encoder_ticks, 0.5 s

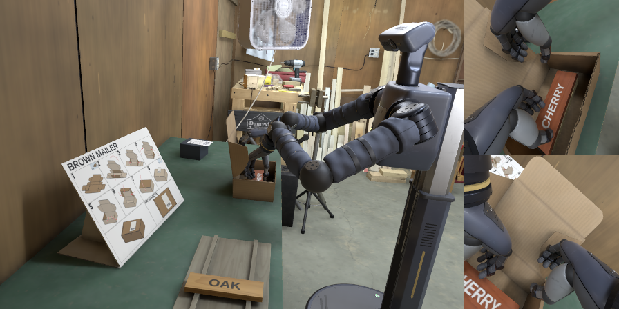R joints 51 37 -62 113 18 -68 56, 586 -88 123, 32 8 -94, 92 22 33, 40, tips 15 19 124, 22 75 126, 4 72 125, -12 76 121, -27 78 109. L joints 58 24 -68 100 46 -78 35, 525 16 63, -12 7 -99, -84 52 14, 43, tips 15 -19 125, 21 -78 125, 4 -76 126, -13 -76 122, -27 -78 109. Torso joints 693. Base. Camera 417 1315 579, 16 -94 -31, -98 -19 6
2630,2468,1345,3335,2251,1273,2680,40,15,19,124,22,75,126,4,72,125,-12,76,121,-27,78,109,2707,2323,1279,3184,2569,1164,2452,43,15,-19,125,21,-78,125,4,-76,126,-13,-76,122,-27,-78,109,693,0,0,2048

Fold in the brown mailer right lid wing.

2633,2608,1342,3366,2432,1472,2516,42,15,19,124,22,75,126,5,77,126,-13,76,121,-27,78,109,2702,2316,1270,3161,2575,1162,2443,50,15,-19,125,21,-88,126,4,-77,127,-13,-76,122,-27,-77,109,692,0,0,2048
